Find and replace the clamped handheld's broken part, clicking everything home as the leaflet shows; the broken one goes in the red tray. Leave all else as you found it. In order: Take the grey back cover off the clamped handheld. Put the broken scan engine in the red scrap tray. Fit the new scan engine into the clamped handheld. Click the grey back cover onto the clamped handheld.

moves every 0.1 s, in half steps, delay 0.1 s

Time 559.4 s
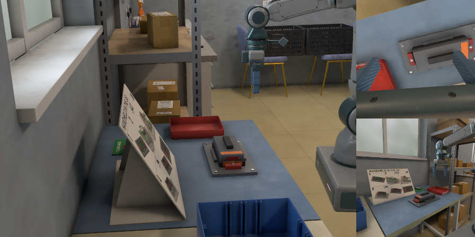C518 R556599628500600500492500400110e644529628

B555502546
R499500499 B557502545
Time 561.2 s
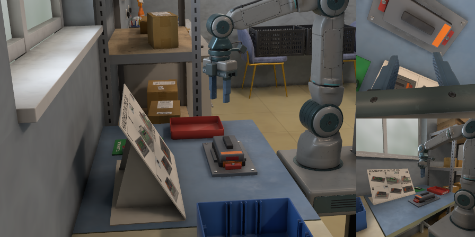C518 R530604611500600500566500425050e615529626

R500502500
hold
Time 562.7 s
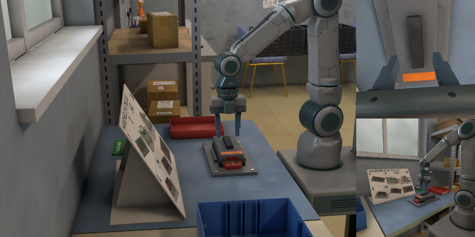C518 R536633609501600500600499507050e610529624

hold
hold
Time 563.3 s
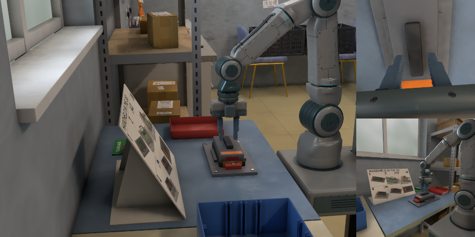C518 R536637611500600500600500507036e609529624

R500520500
R500506500
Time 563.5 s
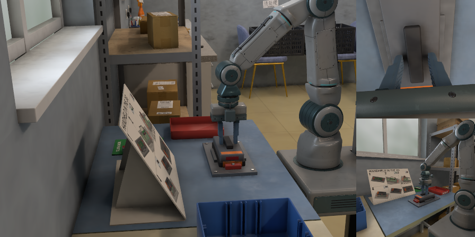C518 R536641612500600500600500507036e606529624

hold
R500500500500500500464
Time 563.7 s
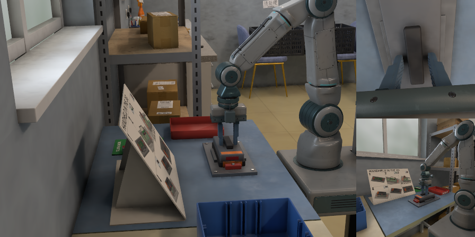C518 R536641612500600500600500507036e606529624

R500500500
hold
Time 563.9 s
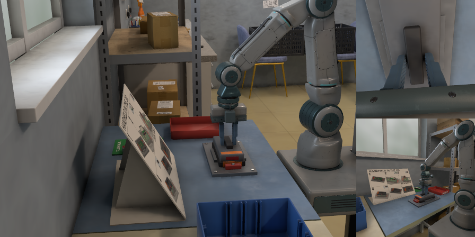C518 R536641612500600500600500507021e606529624

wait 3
R500488500
R500472500
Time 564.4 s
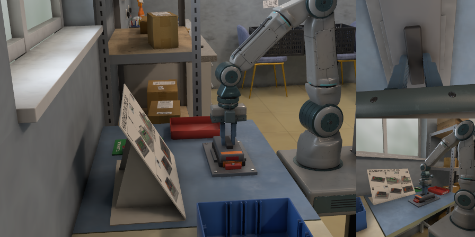C518 R536641612500600500600500507021e606529624

R500450500
R500444492
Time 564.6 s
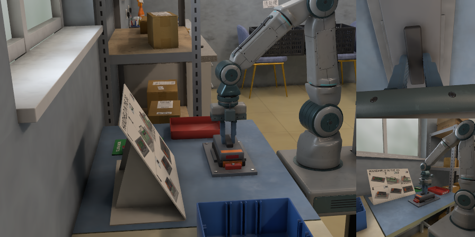C518 R536639612500600500600500507021e608529624

R499456460
R500476425
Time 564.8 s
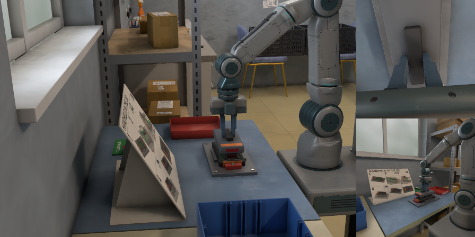C518 R536633611500600500600500506021e611529625

R496492402
R497500395
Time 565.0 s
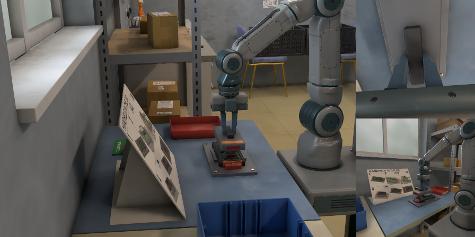C518 R536630601500600501600500507021e610529623

R499504394
R499504394
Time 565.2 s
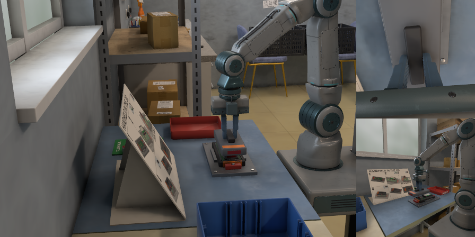C518 R536630593500600501600500506021e608529622

R499504394
R499504394
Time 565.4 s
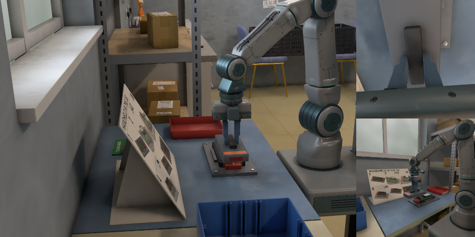C518 R536630582500600501600500506021e604530619

R499506394
R497510398
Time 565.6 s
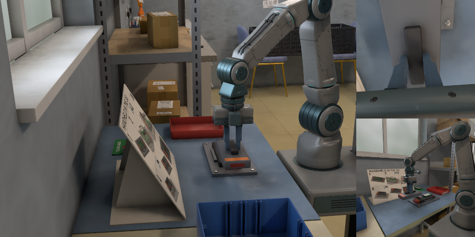C518 R536631571500600501600500506021e599531616

R499530414
R500552436
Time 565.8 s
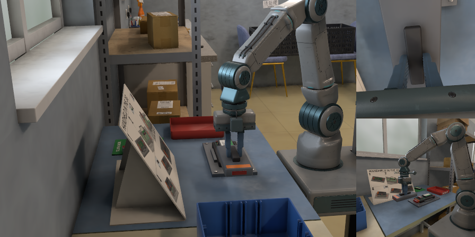C518 R536632560500600501600500506021e594532611

R499566466
R500568489
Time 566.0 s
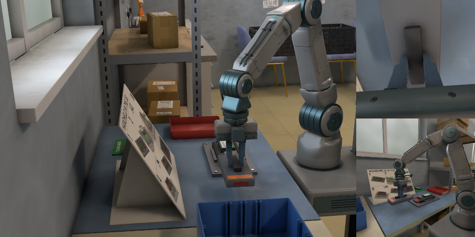C518 R536639552500600500600500507021e588535605

R500554500
R500536503
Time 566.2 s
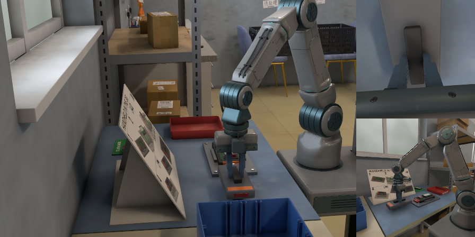C518 R536644551500600500600500506021e586536604

R499516501
R499506501500500500535
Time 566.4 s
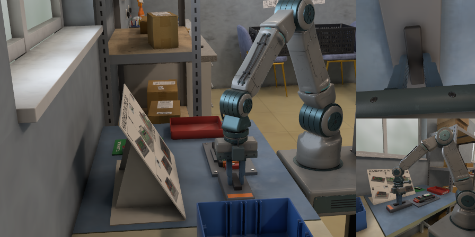C518 R536648551500600500600500507021e584537603

hold
hold
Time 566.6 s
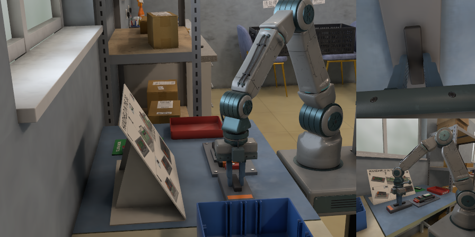C518 R536649551500600500600500507048e584537603

R501498501
hold
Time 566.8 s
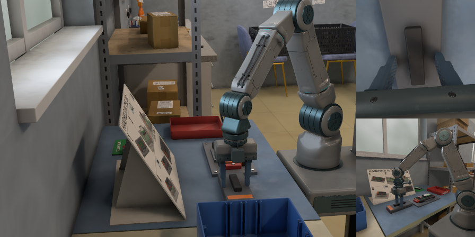C518 R535649551500600500600500507056e584537603

hold
R500500500
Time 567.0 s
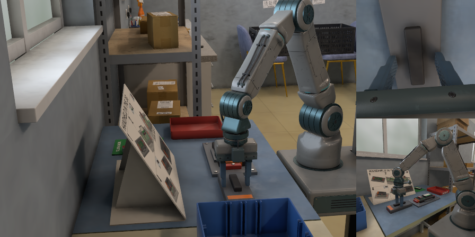C518 R536649551500600500600500507056e584537603

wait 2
R500470503499506501500
R500444508499518501500
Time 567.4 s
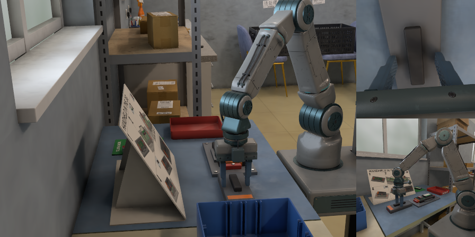C518 R536647551500600500600500505056e585537604

R501446523497544500500
R501470534497570500500
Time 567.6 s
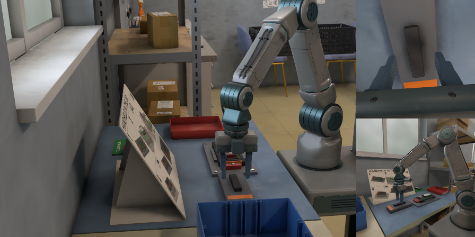C518 R536642553499600499600501498056e587535605

R501488540496584502500
R501494542496586502500
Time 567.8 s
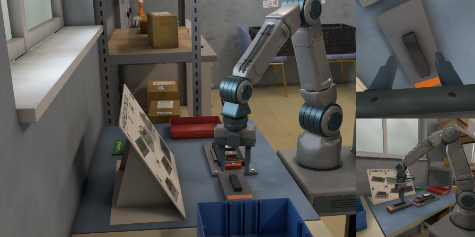C518 R536639557498600498593501463056e592533609

R500496544496586502500
R500498544497586503500
